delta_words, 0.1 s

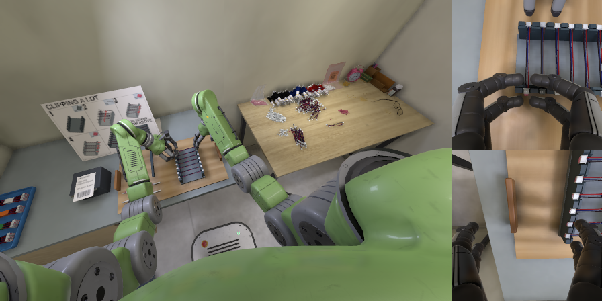R -76 630 448, 0 100 0, -95 0 -32, 126, tips 18 -78 144, 18 78 144, -18 79 144, -18 -79 144. L -258 659 405, 48 86 17, 33 0 -94, 7, tips 18 12 131, 18 -12 131, -18 -12 131, -18 12 131. Base. Camera 717, 0 85 53, 100 0 0

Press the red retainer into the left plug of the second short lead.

R left 25 near 8 ccw 1t500500500i500500500m500500499r500500500 L left 20 near 16 tipaway 0 open 1t500500500i500500500m500499500r500500500 B500500500
